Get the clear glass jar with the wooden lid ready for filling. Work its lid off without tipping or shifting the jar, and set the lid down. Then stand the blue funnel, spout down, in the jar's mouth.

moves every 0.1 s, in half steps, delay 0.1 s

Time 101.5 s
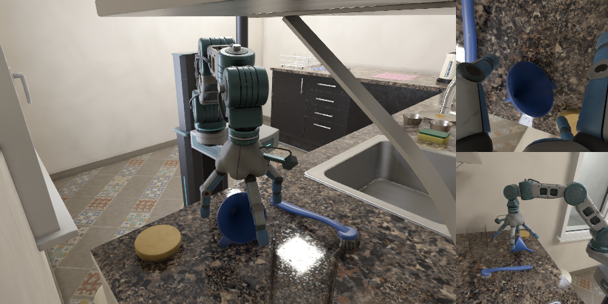C524 R505593384497599511404500473147t500416658i623500639m500582658r377500639e493521448

R501530504510500503500t500502499m500498499r498500498
R501516502t500502499m500500499
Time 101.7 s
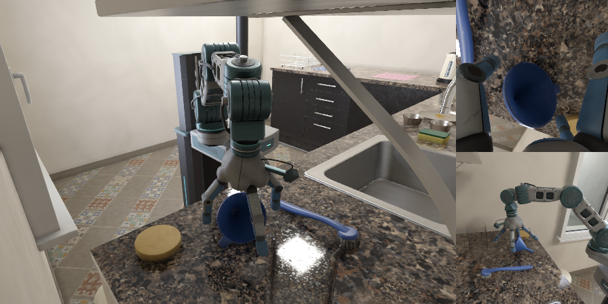C524 R505597384496599516404500473139t500420658i623500639m500578659r378500640e495524445

Rt500500499r499500499
R500500500500500500500t500504501i498500502m500494501r503500503
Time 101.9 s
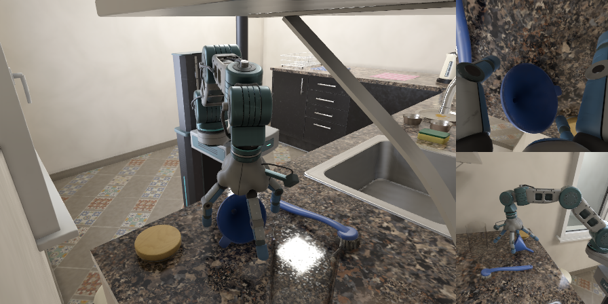C524 R505599384496598517404500473139t500420658i624500638m500579658r376500638e495525444

Rt500501500i499500500m500499500r500500501
Rt500505501i498500502m500494501r503500503
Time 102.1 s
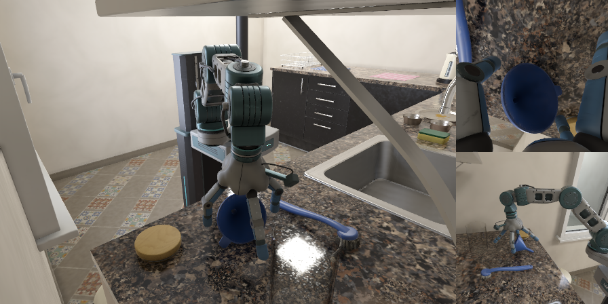C524 R505599384496598517404500473135t500422658i623500639m500577658r377500639e495525444

Rt500509499i501500499m500493499r499500499
Rt500510499m500491499
